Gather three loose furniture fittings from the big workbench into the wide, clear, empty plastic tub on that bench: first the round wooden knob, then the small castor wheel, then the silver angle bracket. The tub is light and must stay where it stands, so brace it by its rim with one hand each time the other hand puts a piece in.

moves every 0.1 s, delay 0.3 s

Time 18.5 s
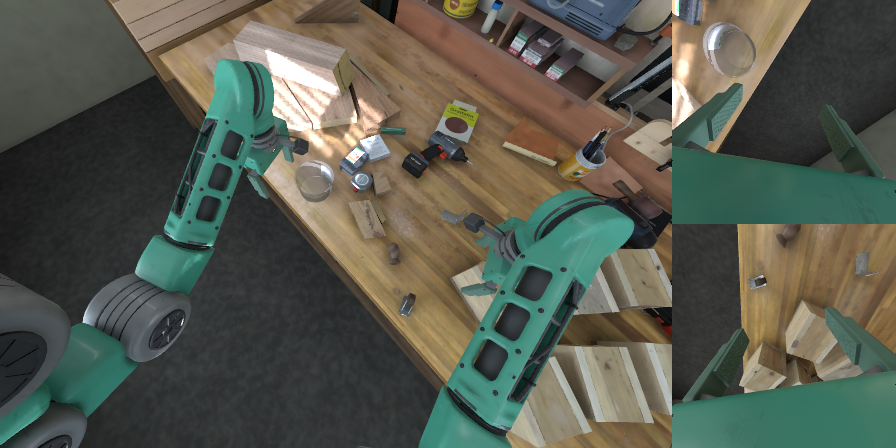C568 R572640280499600504544497590104e525597199 L462640337500600500453500412104e425605254 E549568

hold
B501504503
B505513510
B509527520
B513540529
B516551536
B517557542
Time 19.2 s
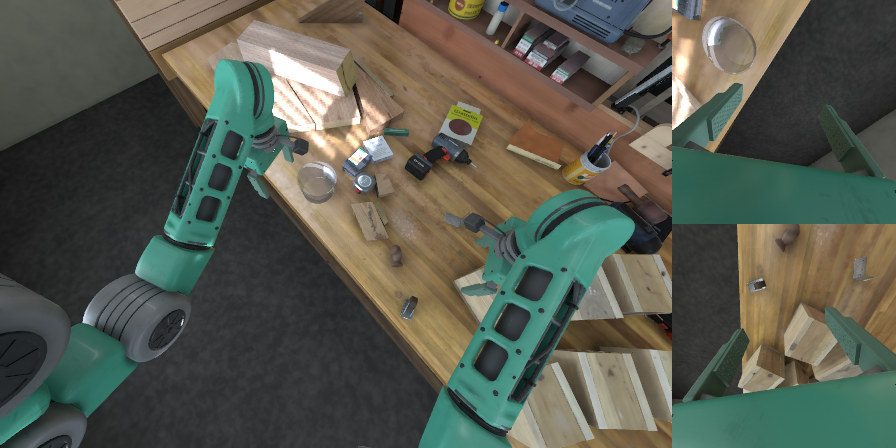C568 R572640280499600504544497590104e524597199 L462641337500600500453500412104e425605254 E549568

B518560544
B518560544
B517556540
B515548535
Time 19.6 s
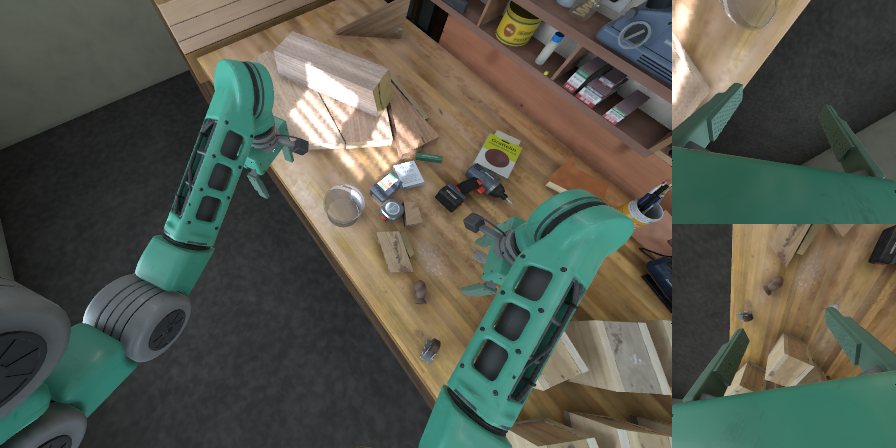C568 R572640280499600504544497590104e525597199 L462640337500600500453501412104e425605254 E549568

B512538528
B508526520
B504512510
hold
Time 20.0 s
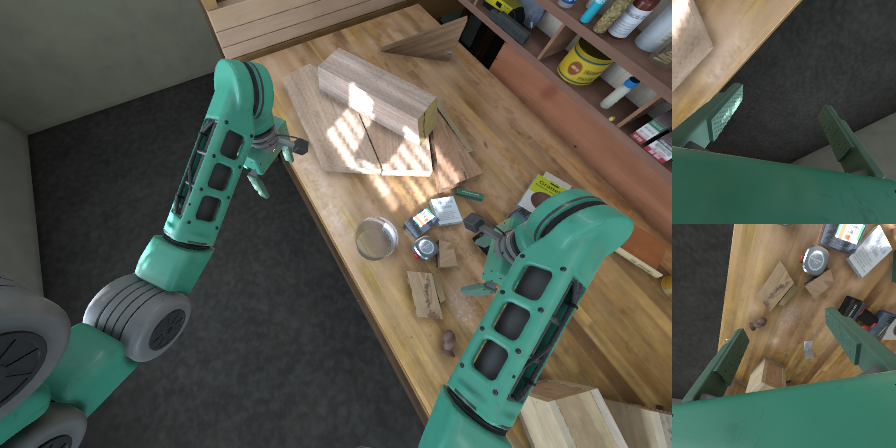C568 R572640280499600504544497590104e525597196 L462640337500600500453501412104e426605252 E549568

hold
hold
hold
hold
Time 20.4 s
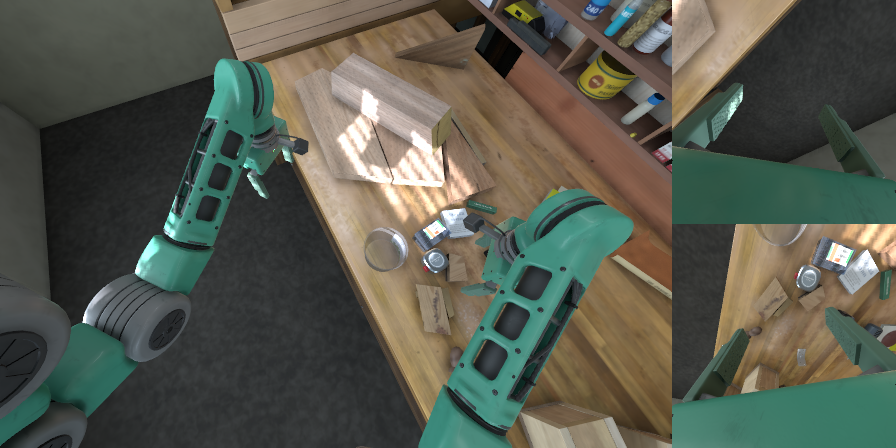C568 R572640280499600504544497590104e524597199 L462640337501600500453500412104e425604254 E549568

hold
E488500
E463500
E429500
E396500
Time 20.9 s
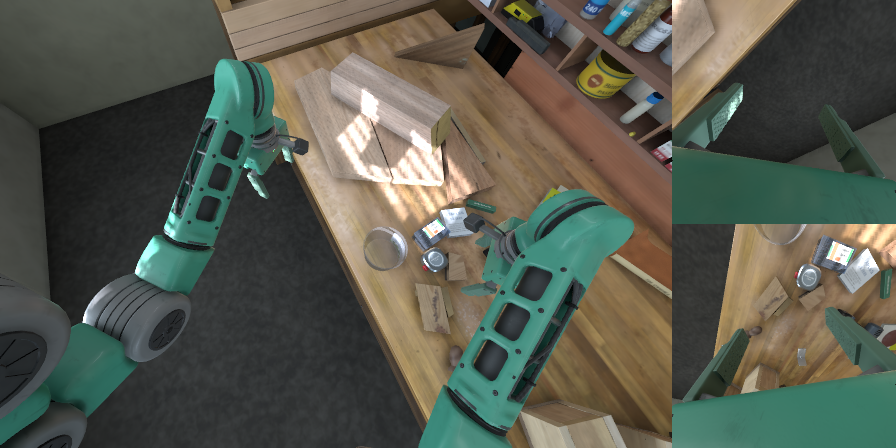C568 R572640280499600504544497590104e525597199 L462640337500600500453500412104e425605254 E549568

E370500
E357500
E357501
E371501
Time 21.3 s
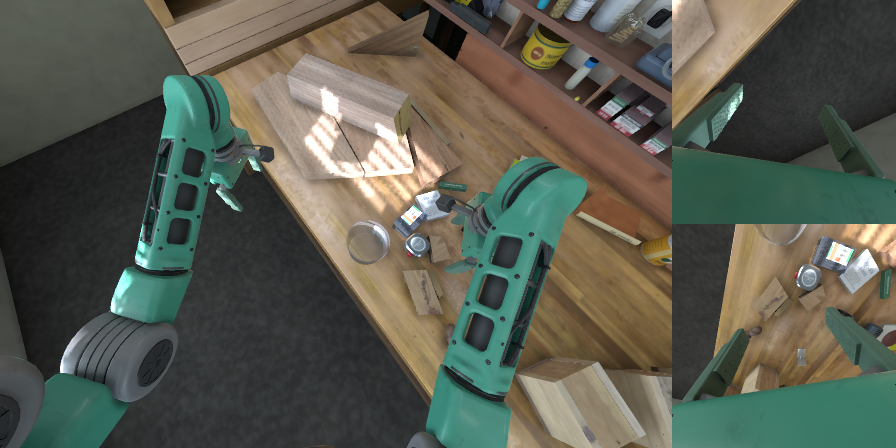C568 R555640300498600503515497599104e534597209 L433640322500600500482500402104e422605232 E532568

E397501
E432500
hold
hold
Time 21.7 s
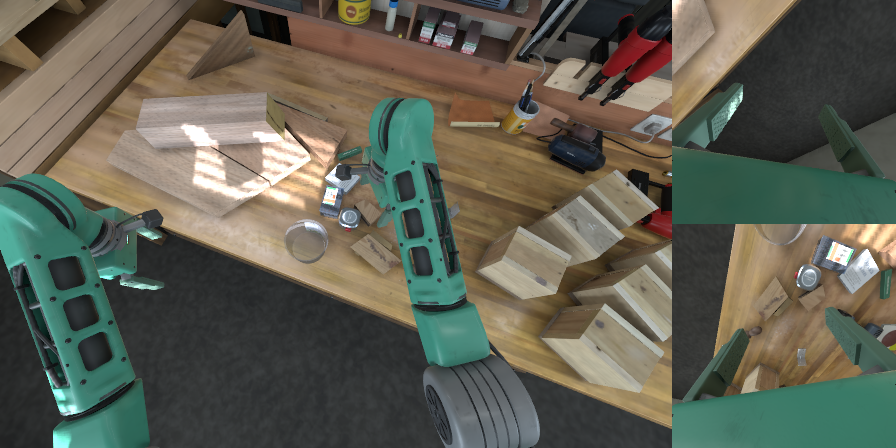C568 R514640320496600502464497593104e542597230 L398640278500600500533500406104e434604194 E502568

hold
hold
hold
hold
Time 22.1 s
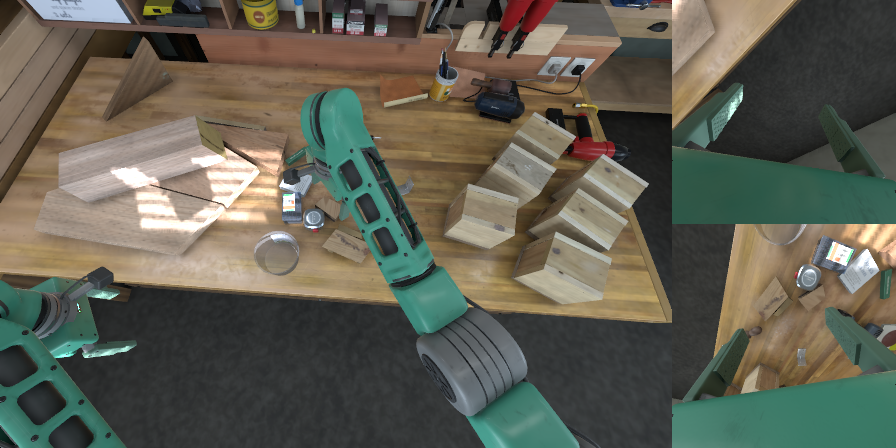C568 R494640322496600501443497582104e541597240 L391640253500600500554500416104e445604180 E488568

R512499496502507501460 L510495511503494500460
R524498492503514501460 L520490521507488500460
R531498490504519502460 L526487527509484499460
R528497491504520502500 L525488526509483499500
R526497492504520503460 L523487527510482498500
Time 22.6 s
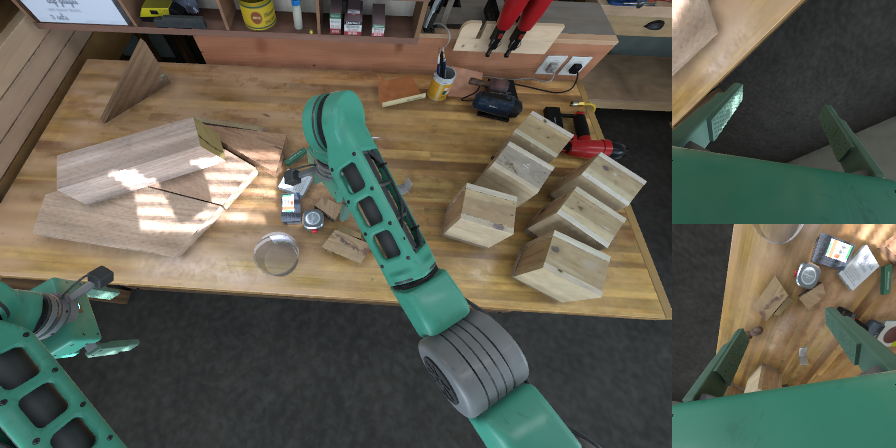C568 R497640321495600503448495585104e542598239 L393639256500600503559503419104e445605180 E488568

R525497492504519503467 L522488525510482498460
R524498492504519503500 L521488524511482497460
R522498493504520504500 L520488523511482496460
R522499493504520504500 L520489522510482495460
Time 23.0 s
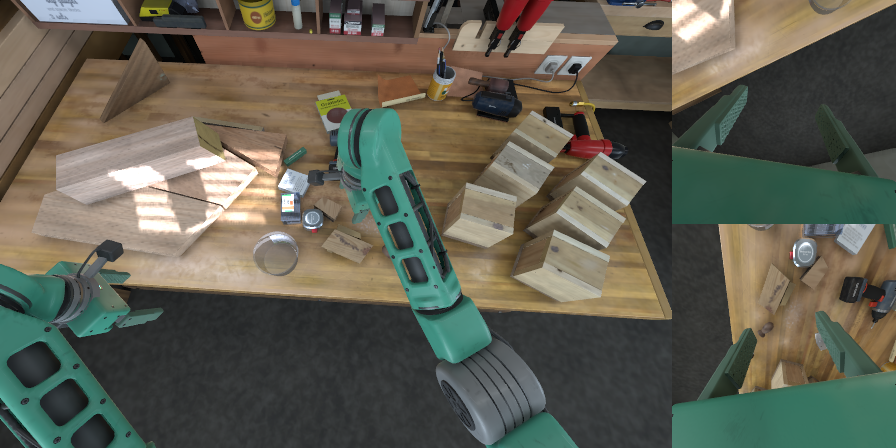C568 R509638317493599511476487596070e551606228 L404633267499598518578512439083e446611181 E488568

R522498493504519504500 L520489522510482495500
R523498493503519505500 L520489523510482494500
R522498494503519506500 L520489523511483494500
R522498494504519506500 L520488523511483493500
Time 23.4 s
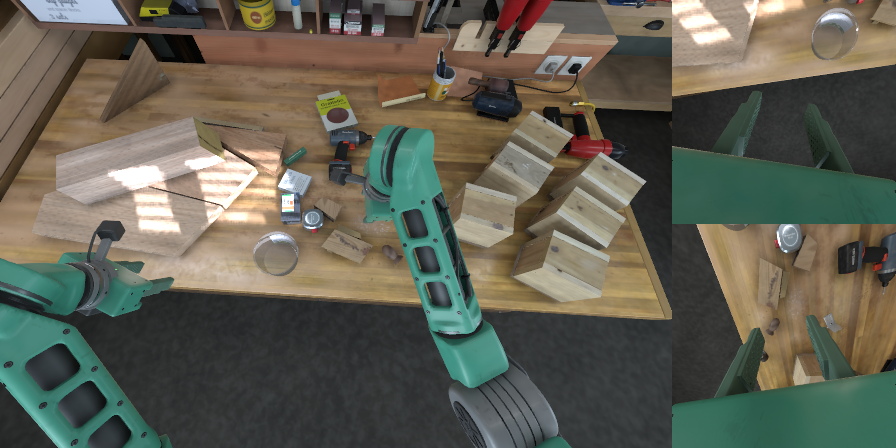C568 R518638314491598519504481598055e556612220 L412629276498595531592514463047e446615181 E488568

R522497493504519506500 L520488522510484493500
R524498492503519506500 L521487523510484492500
R524497493503519507500 L522487524511484492500
R526498492503519507500 L523486525511484491500
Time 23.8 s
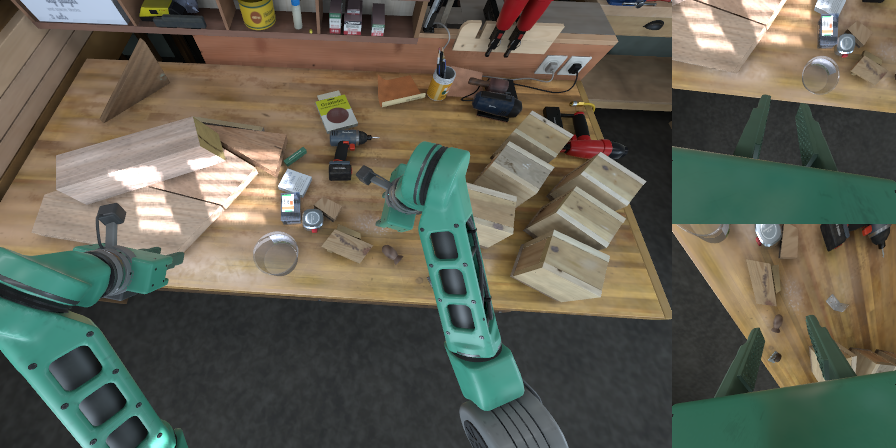C568 R527637311489596527532478592055e561616212 L420624286498590544599509487034e447619183 E488568

R527497491503518507500 L524486526511485490500
R528497491503517507500 L523486526510486491500
R526497491502515507500 L521488523508489492500
R517498494501510504500 L514492514505493495500
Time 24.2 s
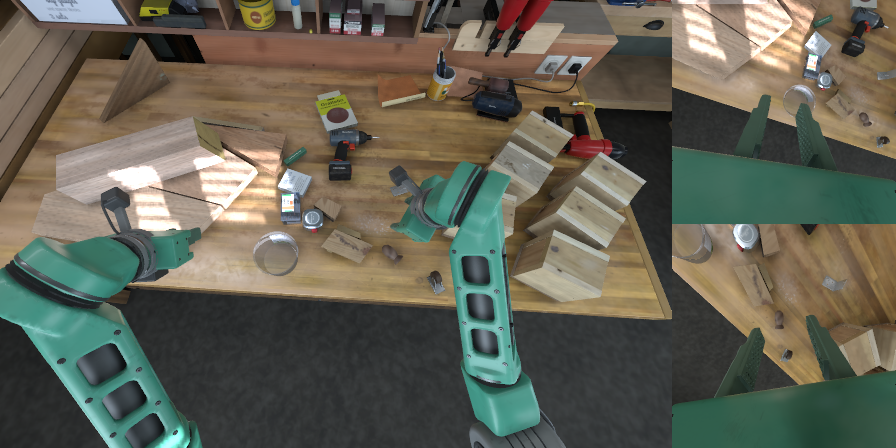C568 R537635307488593534557478579055e564619204 L429619296497583556600497509034e448621185 E488568

R507499498
hold
hold
hold
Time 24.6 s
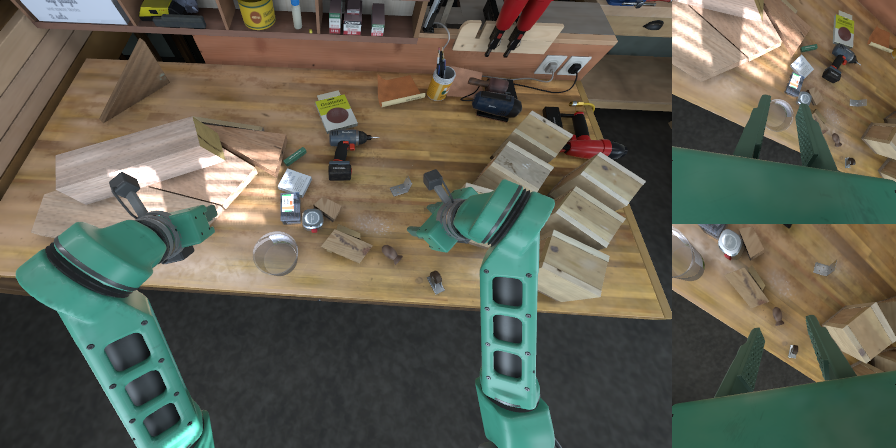C568 R545634305487592538569481570055e565620198 L435615302497578562597488519034e448622187 E488568

R500501500 L500501500
R500504500e500504500 L500504500e500503500
R500509500e500509500 L500509500e500507500
R500513500e500514500 L500514500e500513500
R500517500e500517500 L500518500e500517500
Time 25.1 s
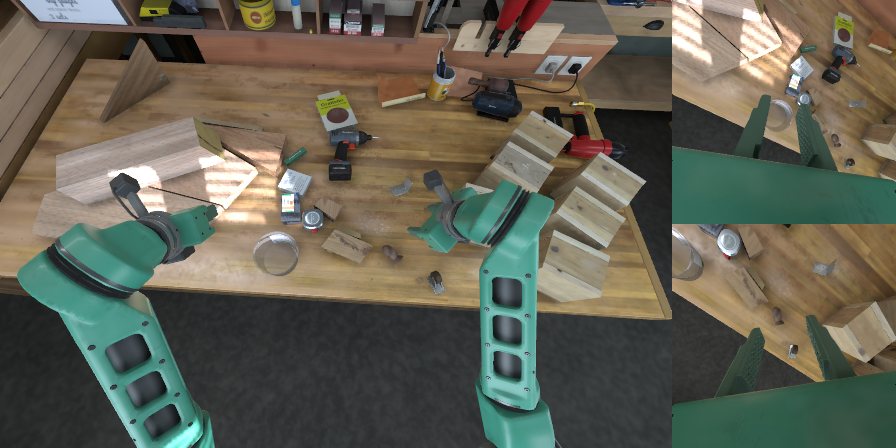C568 R545635305488592538569481570055e565620198 L435615302497578562597488519034e448622187 E488568

R500522500e500520499 L500522500e500520499
R500526500e500522498 L500525500e500522498
R500526500e500523498 L500525500e500523499
R500524500e500523499 L500524500e500523500
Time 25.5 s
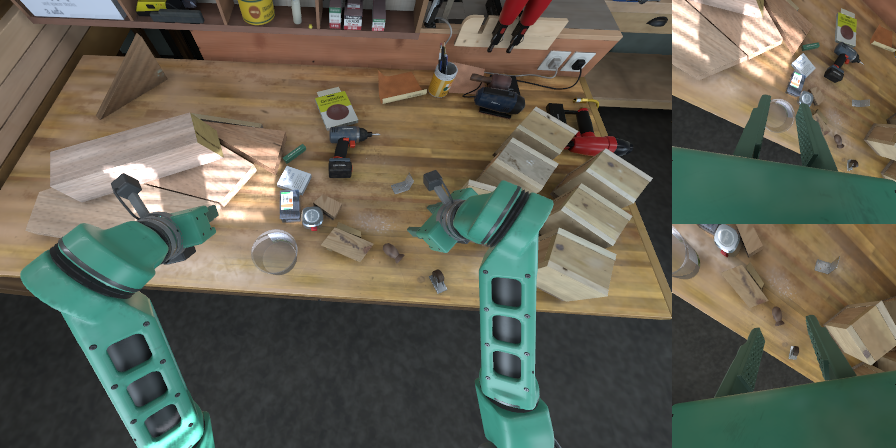C568 R545635305488592538569481570055e565620198 L435616302497578562597488519034e448622187 E488568

R500521500e500522500 L500522500e500522500
R500521500e500522500 L500522500e500521500
R500522500e500522500 L500522499e500521500
R500521500e500522500 L500521500e500521501
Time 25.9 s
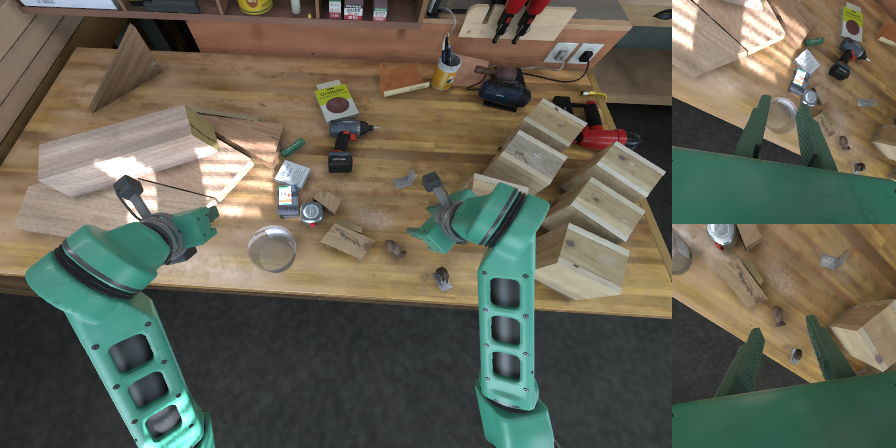C568 R545636305487592538569481570055e566619197 L435617302497578562597488519034e448621186 E488568

R500522500e500522500 L500522500e500522501
R500521500e500522500 L500521500e500522501
R500523500e500522500 L500522500e500522500
R500522500e500522500 L500522500e500521500
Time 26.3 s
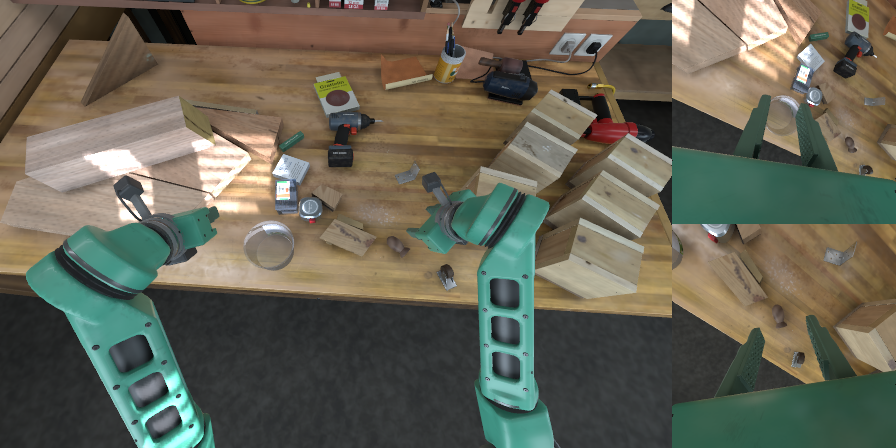C568 R545636305487592538569481570055e566620197 L435617302497578562597488519034e448621186 E488568

R500521500e500521500 L500521500e500521500
R500519500e500521500 L500520500e500521501
R500521500e500521500 L500522500e500521500
R500522500e500522500 L500523500e500521500
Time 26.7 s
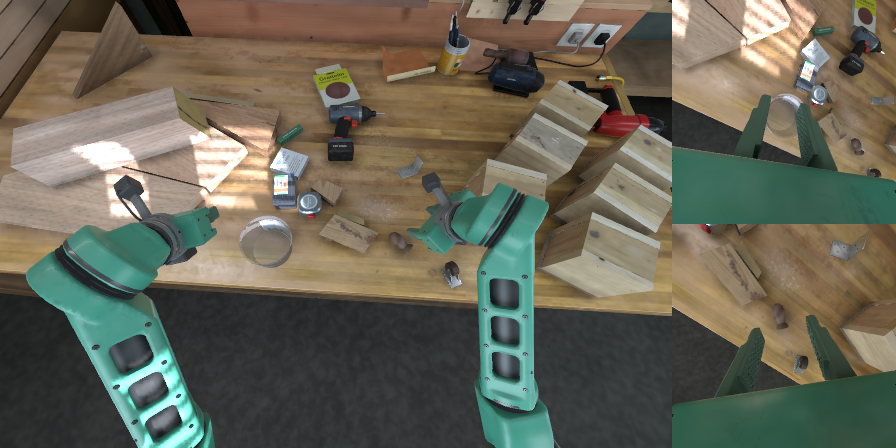C568 R545636305487592538569481570055e566621197 L435617302497578562597488519034e448622186 E488568

R500521500e500521500 L500522500e500521501
R500519500e500521500 L500519500e500521502
R500521500e500521500 L500520500e500521501
R500522500e500522500 L500522500e500521500
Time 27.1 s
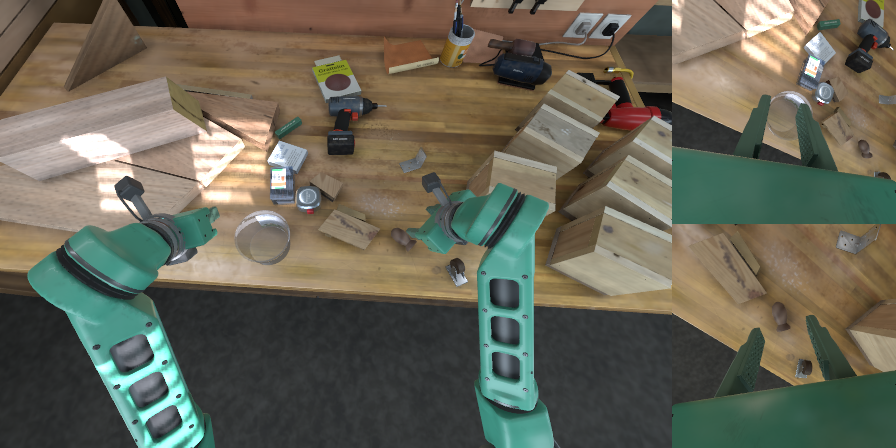C568 R545636305487592538569481570055e566621197 L435617302497578562597488519034e448622186 E488568

R500522500e500521500 L500522500e500521500
R500521501e500521500 L500521500e500521500
R500520500e500520500 L500519500e500520501
R500520500e500521500 L500520500e500520500
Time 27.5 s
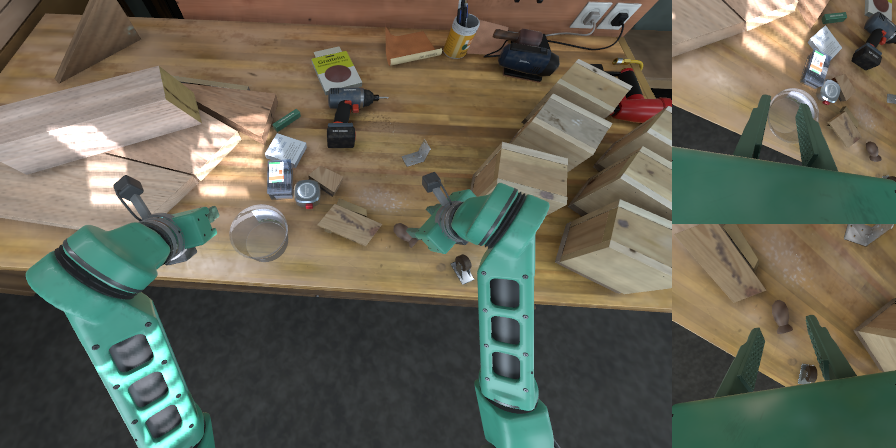C568 R545636305487592538569481570055e566621197 L435617302497578562597488519034e448622186 E488568

R500520500e500521500 L500520500e500520501
R500521500e500521500 L500521500e500521500
R500521500e500521500 L500521500e500521500
R500520500e500521500 L500520500e500521501
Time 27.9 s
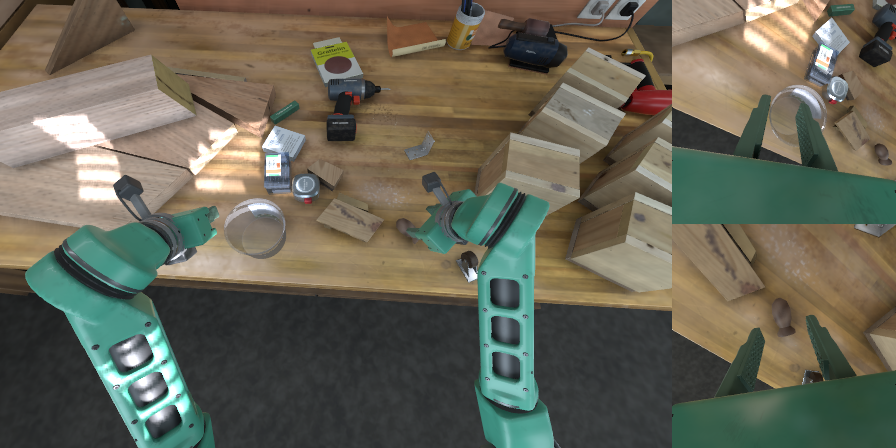C568 R545636305487592538569481570055e566621197 L435617302497578562597488519034e448622186 E488568

R500515500e500519502 L500516500e500519503
R500510500e500515502 L500510500e500514503
R500505500 L500505500e500508503
Le500503502
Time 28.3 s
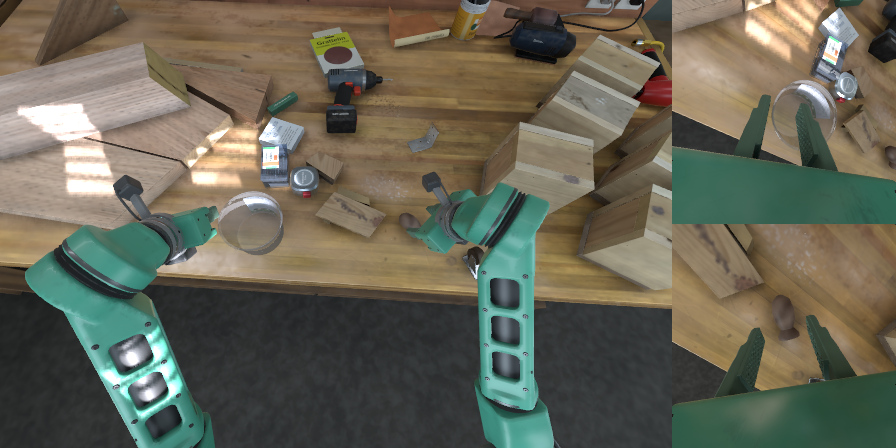C568 R545636305488592538569481570055e565621198 L435616302497578562597488519034e448622187 E488568

R500501500
hold
hold
hold
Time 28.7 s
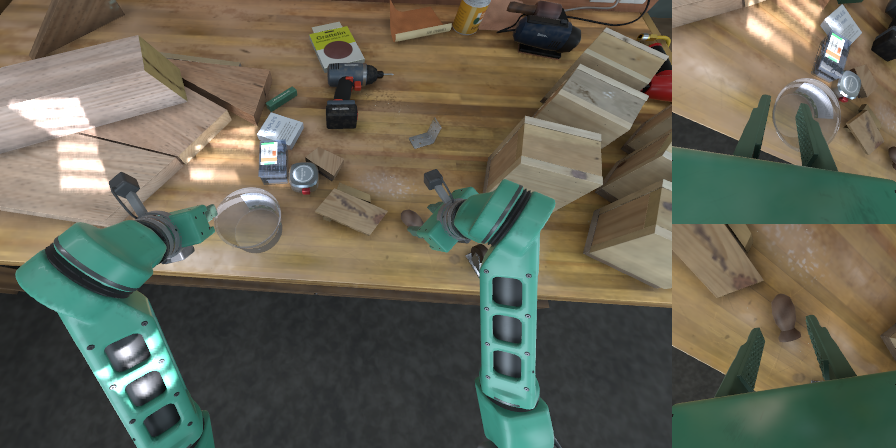C568 R545634305487592538569481570055e565621198 L435615302497578562597488519034e448622187 E488568

R499509504 L500512504500500500496
R498517507500500501500 L501523508
R497522509 L501531509
R498519508 L500529508
R498517507 L500527505
R498515506500500500487 L500522503500500500486
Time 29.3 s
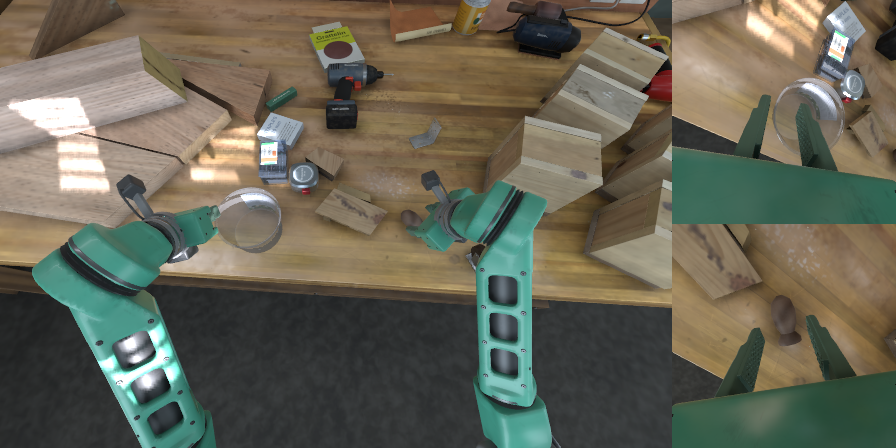C568 R544638306487592538569481570055e565621198 L435620303497578562597488519034e448623186 E488568

R498512505 L500518501
R499509504 L499513500
R499505502 L500508499
L500503500
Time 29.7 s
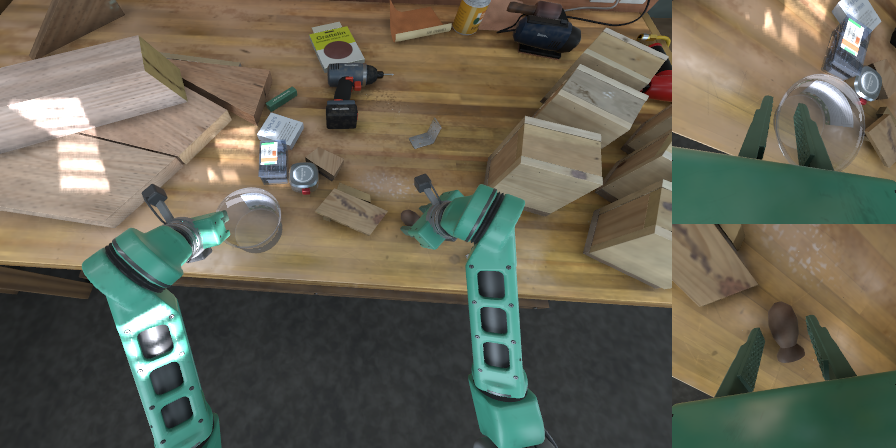C568 R543645309487592538569481570055e565623199 L436630306497578562597488519025e449625184 E488568

hold
R500500500500500500485 L500500500500500500491
hold
hold
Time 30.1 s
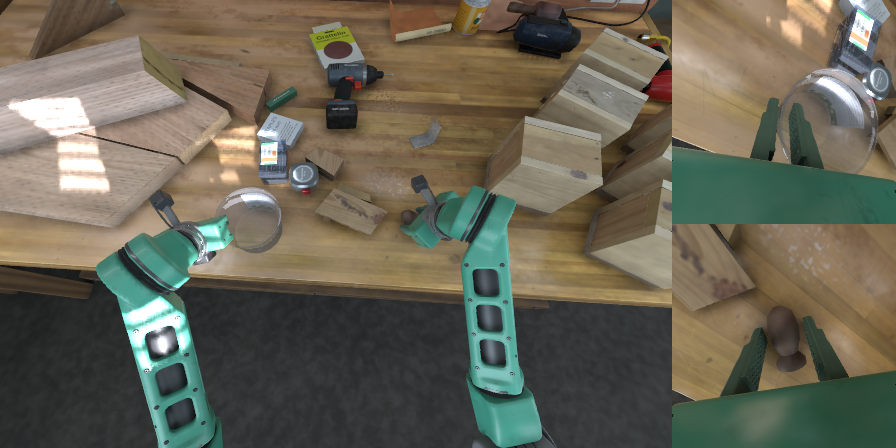C568 R543647310487592538569481570042e565623199 L436634306497578562597488519016e449626182 E488568

hold
hold
hold
R500498500500500500490
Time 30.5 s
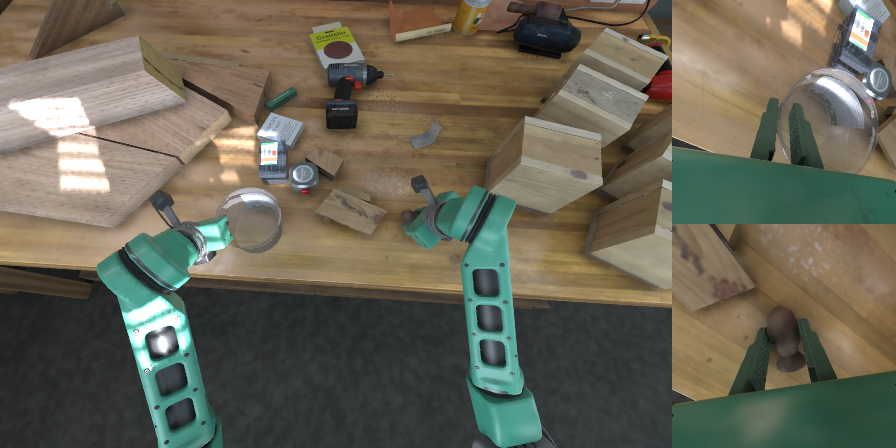C568 R543647310487592538569481570036e565623199 L436634306497578562597488519012e449626182 E488568

R499486500
R498472500 L500500500500500500497
R493458501
R489453500 L500500501
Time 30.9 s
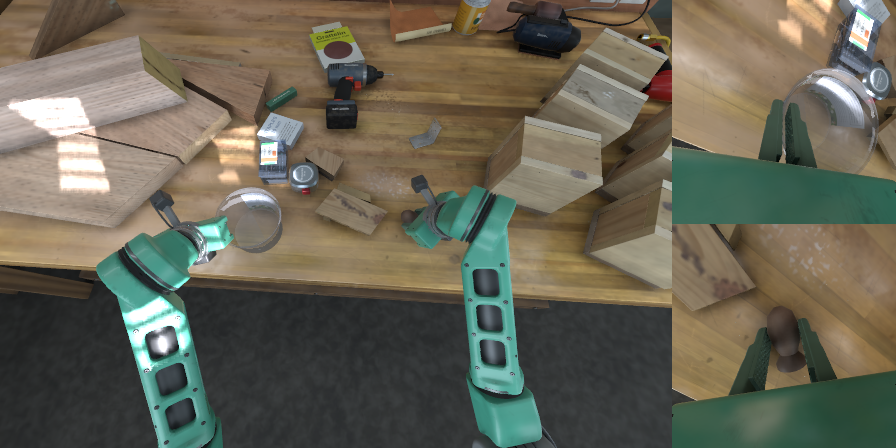C568 R543647310487592538569481570036e565623199 L436634306497578562597488519007e449626182 E488568

R483454500
R482462500
R487477500
R495491500
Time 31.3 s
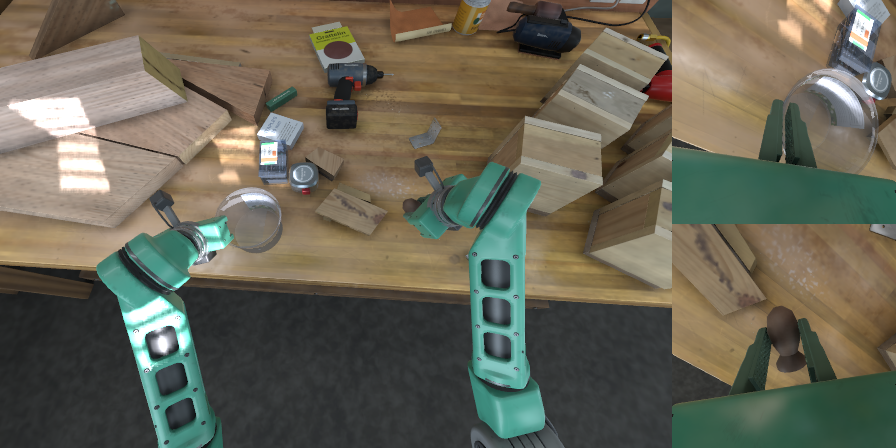C568 R539628310487592538569481570036e564619207 L436634306497578562597488519006e449626182 E488568

hold
hold
hold
hold
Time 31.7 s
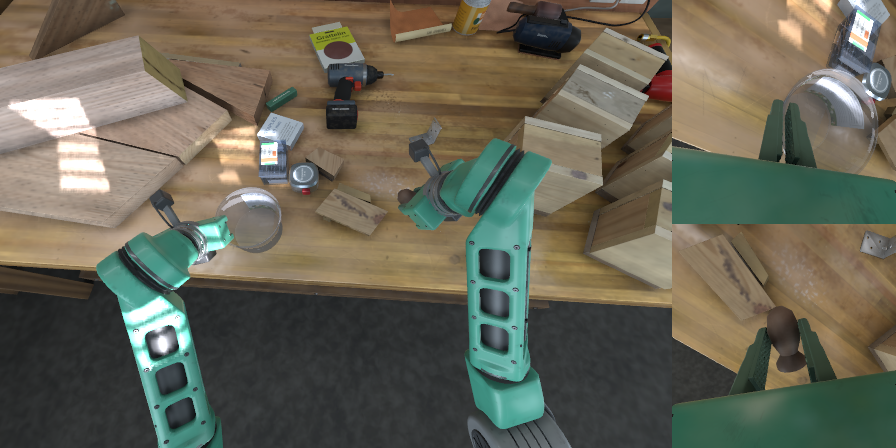C568 R535622310487592538569481570036e562617210 L436634306497578562597488519006e449626182 E488568

R501501500
hold
R501500500
hold
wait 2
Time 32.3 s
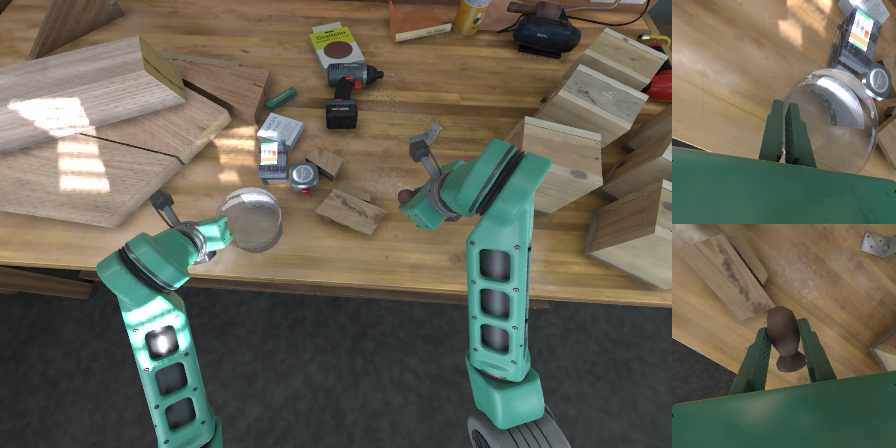C568 R536622310487592538569481570036e563617210 L436634306497578562597488519006e449626182 E488568

R482499500499495500500
R463498500499489500500
R448496500498484501500
R443496499497481501500 L499500500
R444496499496480501500
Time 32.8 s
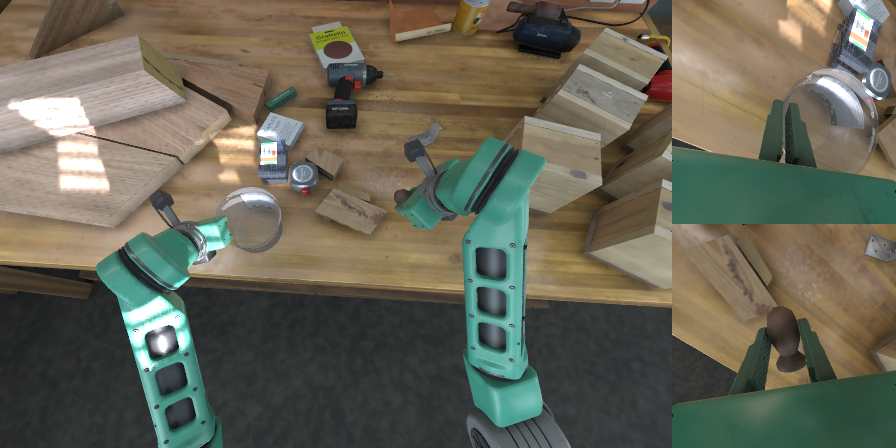C568 R532622310485592536566482573036e562616211 L436634306497578562597488519006e449626182 E488568

R446497498496479501500
R449497498497479501500
R451497498497480500500
R451497498497480499500
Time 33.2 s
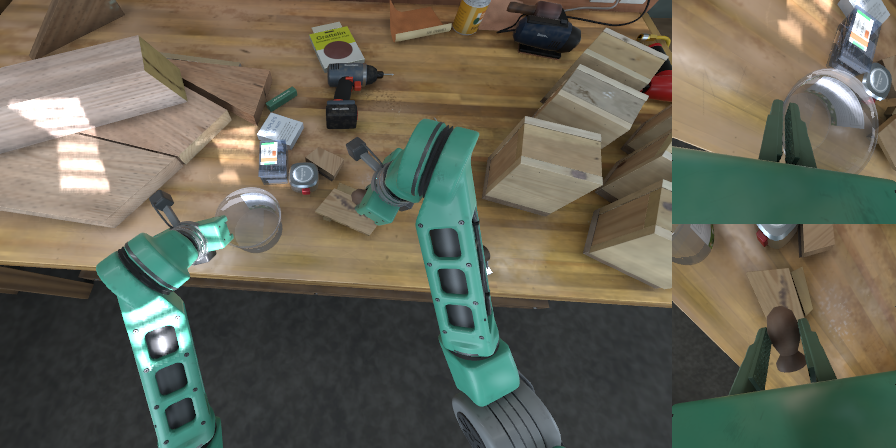C568 R509621310477593527545486588036e557613218 L435634306497578562597488519006e449626182 E488568

R452497499497480499500
R452497498497479499500
R451496498497479499500
R447496499498479498500
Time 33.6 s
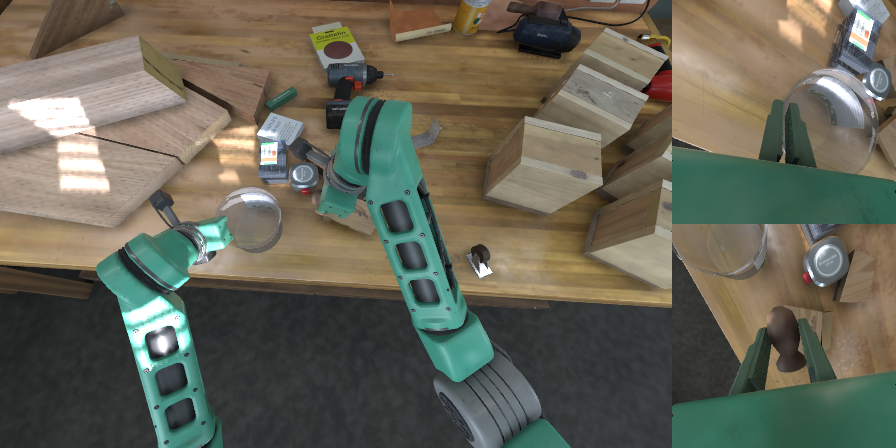C568 R487620309471595513514490598036e547606229 L435634306497578562597488519006e449626182 E488568

R445498499498480498500
R443502499499483499500
R445510500499486499500
R459526500
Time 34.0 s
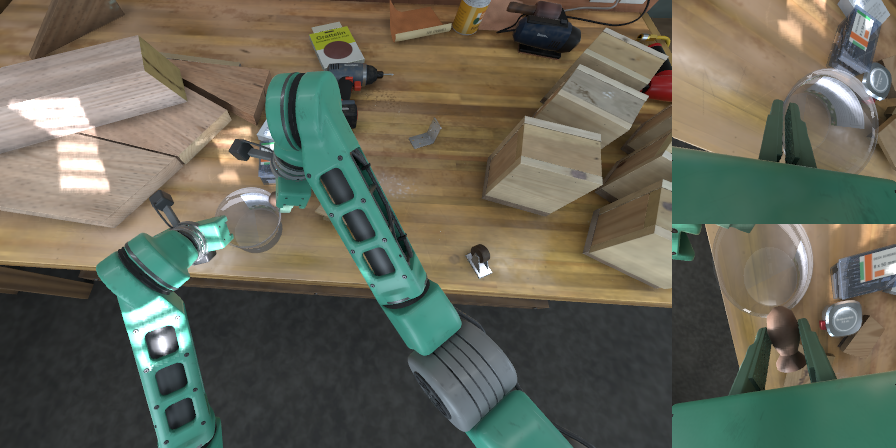C568 R466618309472596501485495599036e535596238 L435634306497578562597488519006e449626182 E488568

R477541500500497500500
R492548499
R498544499
R499536500
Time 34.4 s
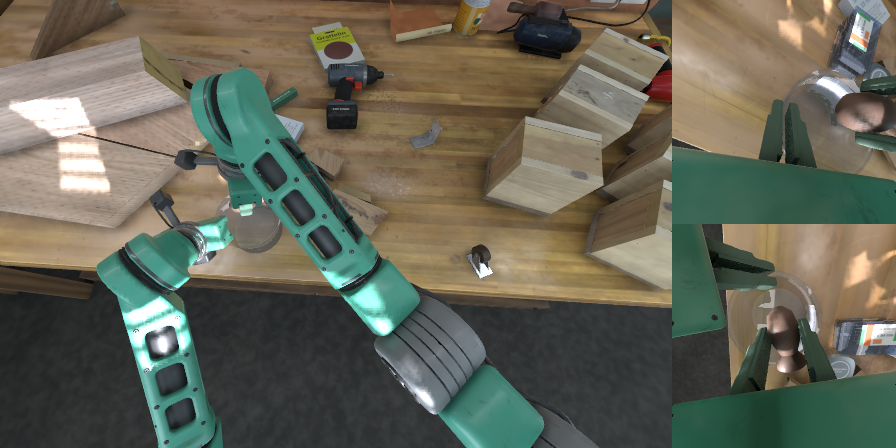C568 R450625308474596496472496596036e526591242 L435634306497578562597488519006e449626182 E488568

R499528500
R500520501
R501515501500500500510
R501507500500500500508
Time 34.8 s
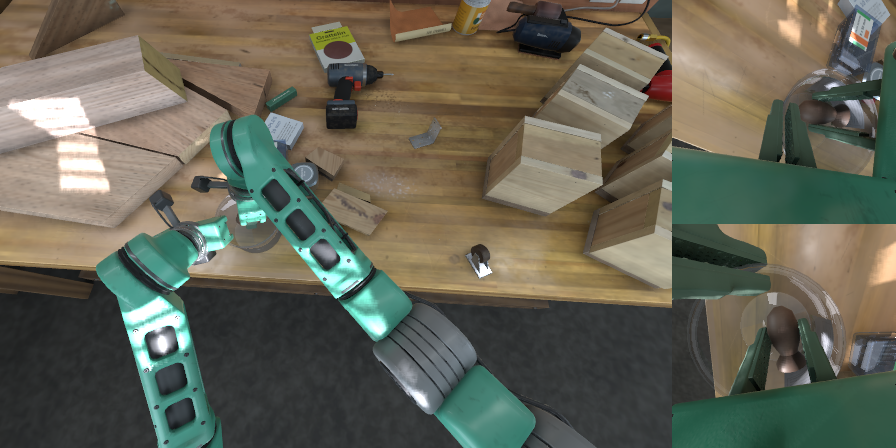C568 R448642308473596496472496596036e527598241 L435634306497578562597488519006e449626182 E488568

R500502500
hold
hold
hold
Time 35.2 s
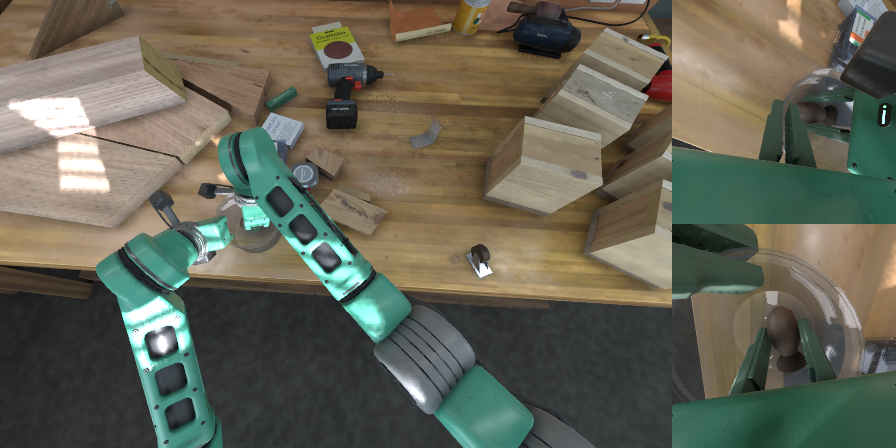C568 R448646308473596496472496596038e527599240 L435634306497578562597488519006e449626182 E488568

hold
hold
R500486500
R501470500
R501453502
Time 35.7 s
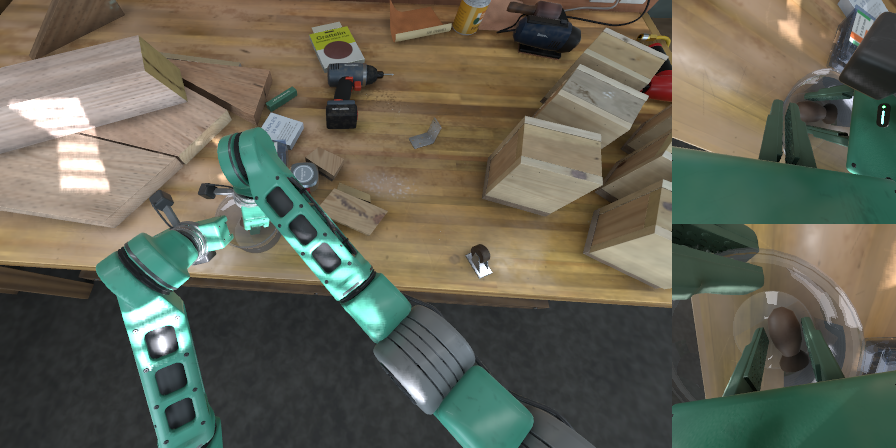C568 R448646308473596496472496596044e527599240 L435634306497578562597488519006e449626182 E488568

R506449501500501500508
R521454498500502500500
R537466493500504500500
R551483489499509500500e530512482 Le500501500
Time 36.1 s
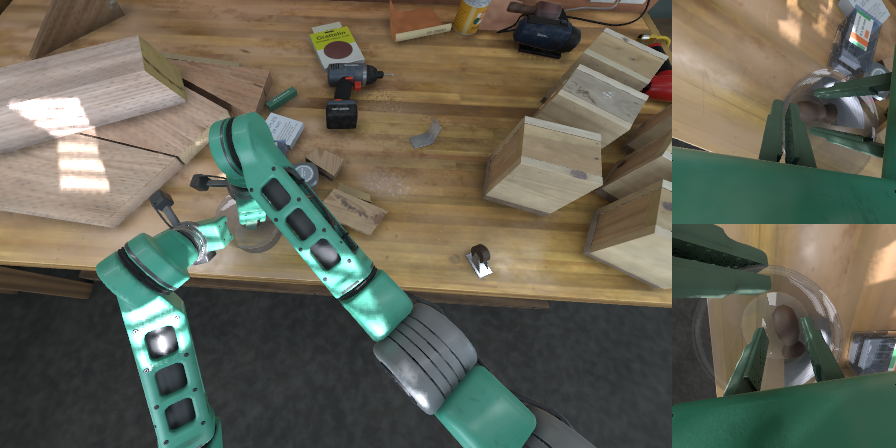C568 R449633308473596497472496596044e526594242 L435634306497578562597488519006e449626182 E488568

R556492487499514501500
R559499486499517501500
R559500486499518501500
R559501487499519500500
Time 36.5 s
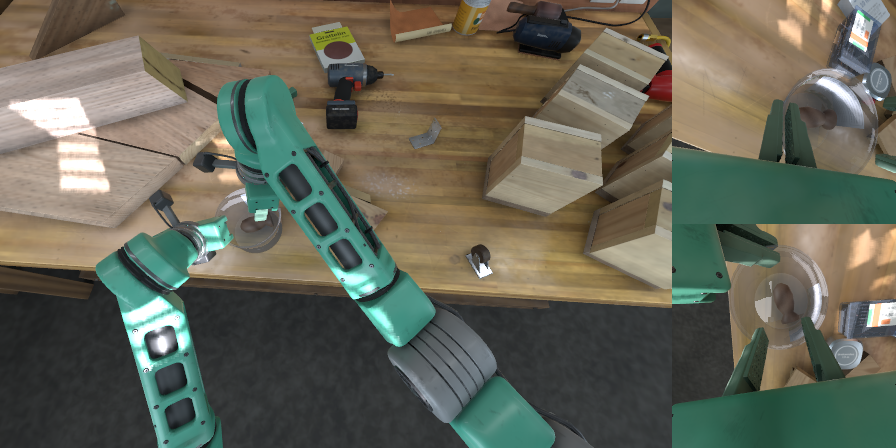C568 R464621305472596499481495598050e537598235 L435634306497578562597488519006e449626182 E488568

R559501487499520500500
R557501487499521501500
R556501488499521501500
R555501488499521501500
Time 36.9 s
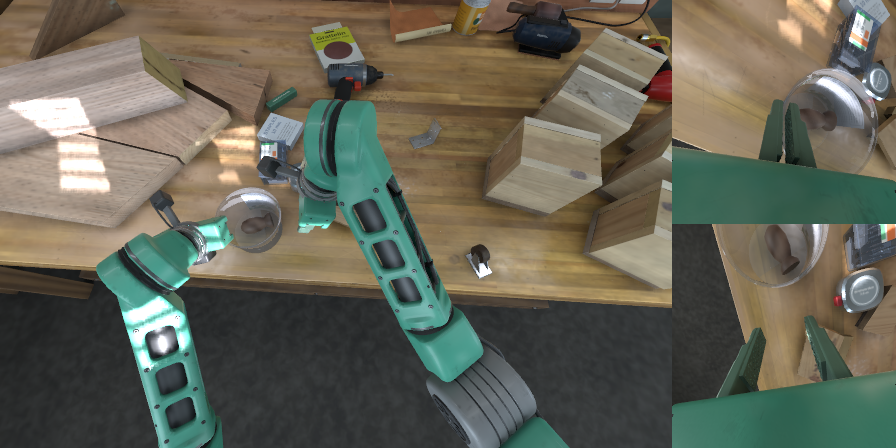C568 R484621301471595505503495600052e547605227 L435634306497578562597488519006e449626182 E488568

R554501489499521501500
R555501488500521501500
R555501488500521500500
R555501488500521500500
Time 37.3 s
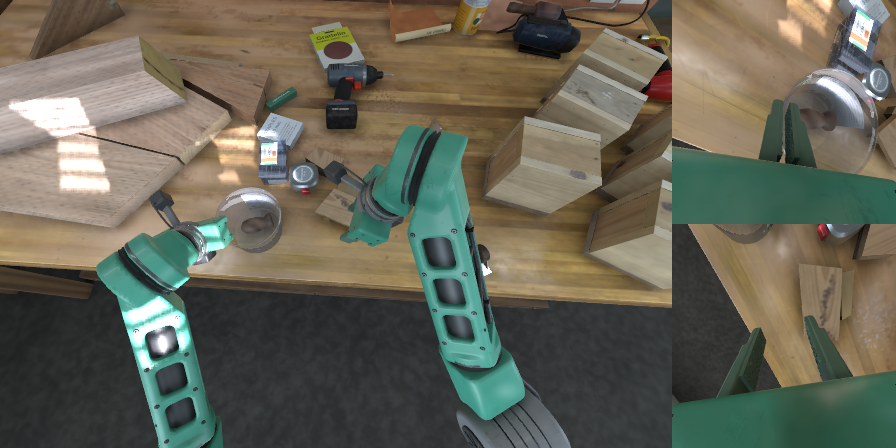C568 R507620296471595513531496595052e558610214 L435634306497578562597488519006e449626182 E488568

R556501488500521501500
R558501488500521501500
R559501487500521501500
R560501487500521501500
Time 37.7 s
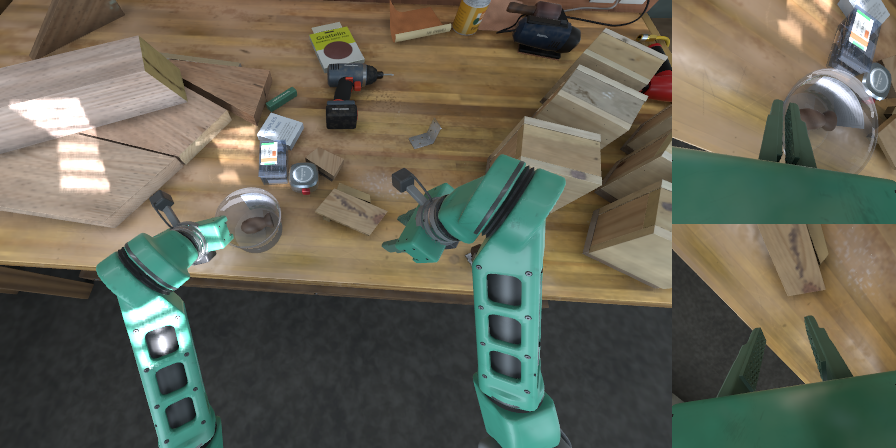C568 R528620291474594521557497582052e564614202 L435634306497578562597488519006e449626182 E488568

R560503487500520501500
R561506488500519500500
R559512489500517500500
R550521493500514500500
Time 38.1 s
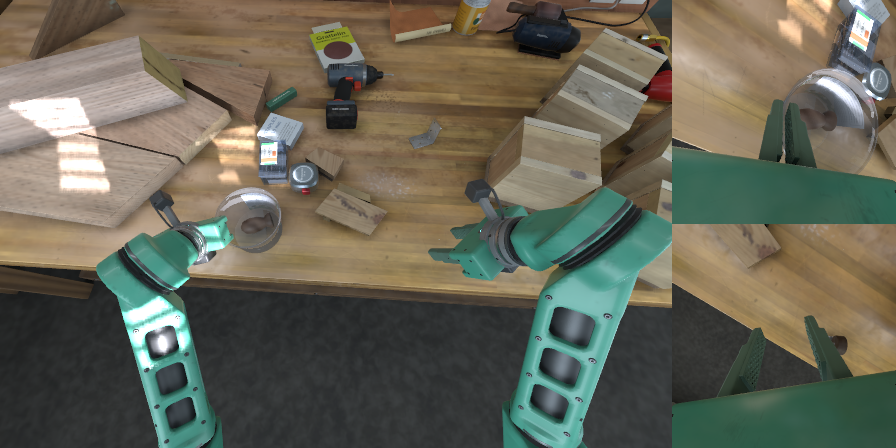C568 R551620286479593529578498563052e566615190 L435634306497578562597488519006e449626182 E488568

R539530497500511500500
R522534502500507500500
R509532505
R502520504
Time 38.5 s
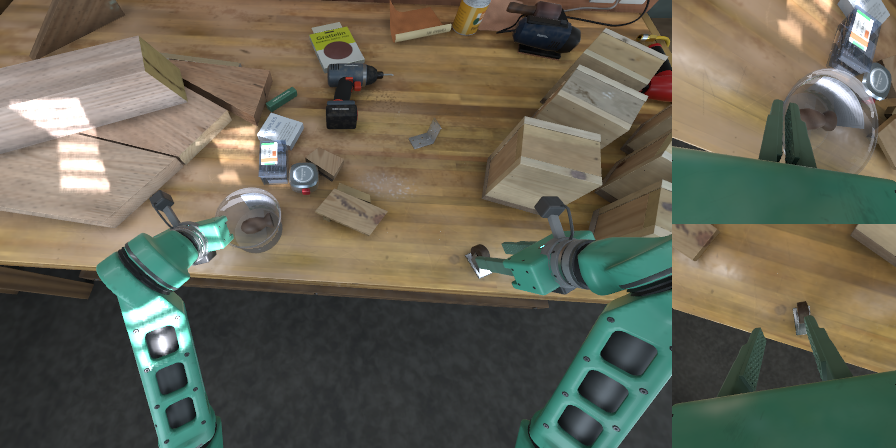C568 R576626282486593534591499541052e561618184 L435634306497578562597488519006e449626182 E488568

R501508501500500499500
R500500500
hold
hold
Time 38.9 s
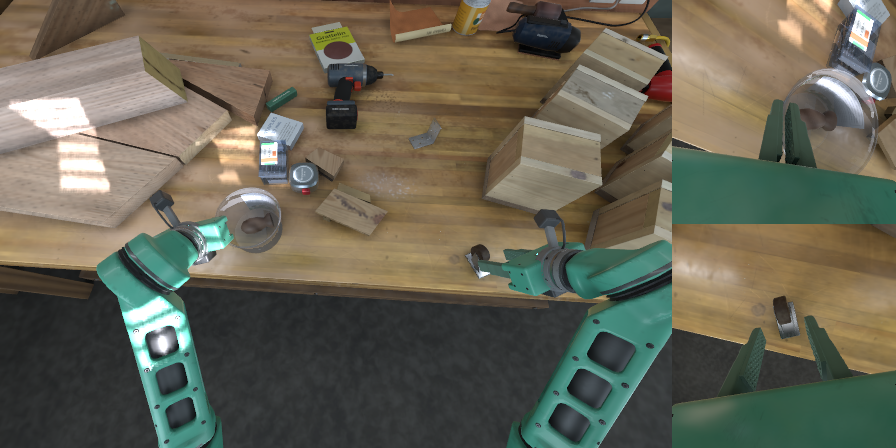C568 R580636283487593534593499537052e560621182 L435634306497578562597488519006e449626182 E488568

hold
R499511504
R498522508500499500500
R497527509
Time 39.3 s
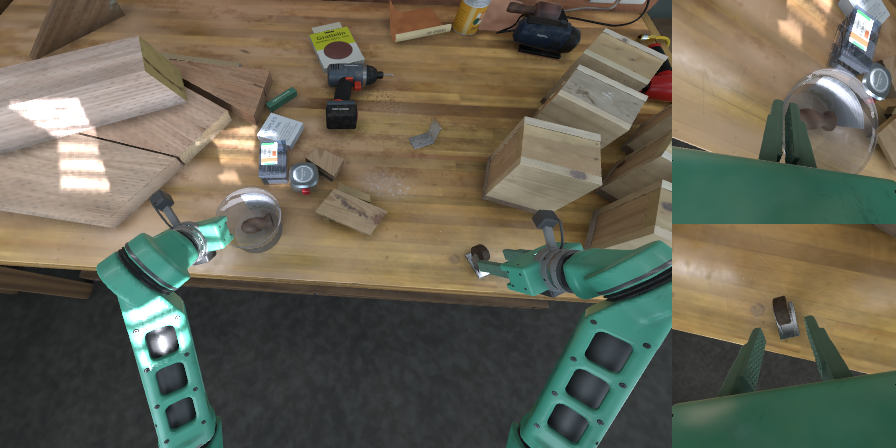C568 R580636283488593534593499537052e561621182 L435634306497578562597488519006e449626182 E488568

R497524509500500500477
R498519507500500500500
R498514505
hold
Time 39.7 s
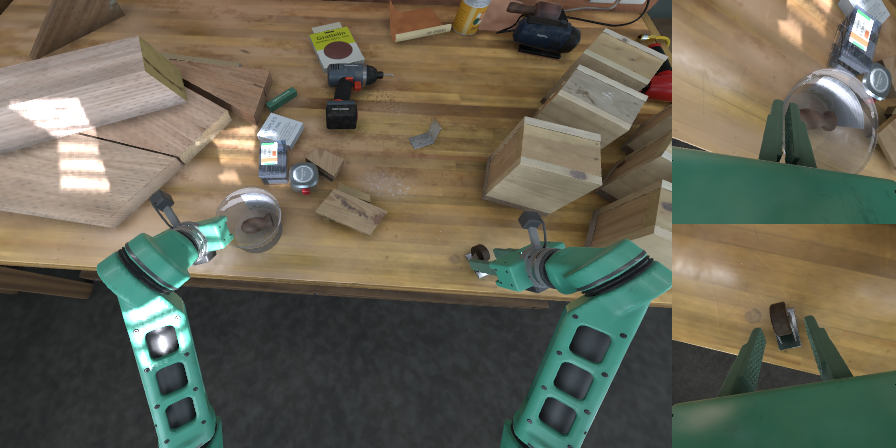C568 R579645286487593534593499538052e561623181 L435634306497578562597488519006e449626182 E488568

hold
R500500500
R500500500500500500472
hold
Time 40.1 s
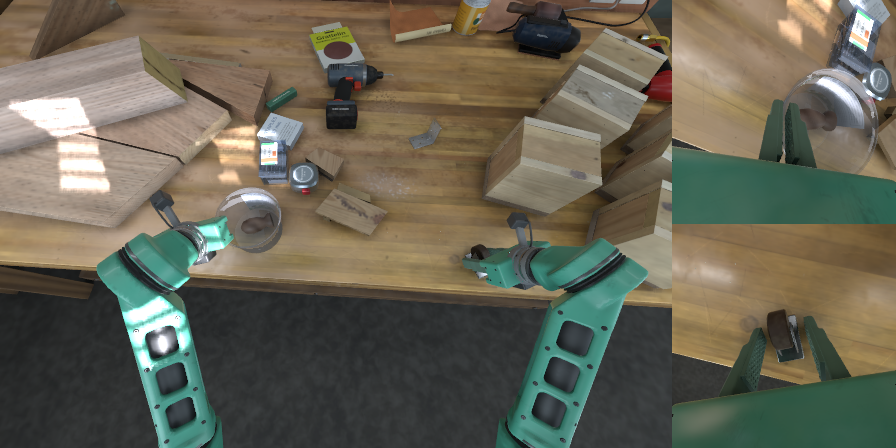C568 R578649288487593534593499538043e561623181 L435634306497578562597488519006e449626182 E488568

R501500500
hold
R500498500
R499486500
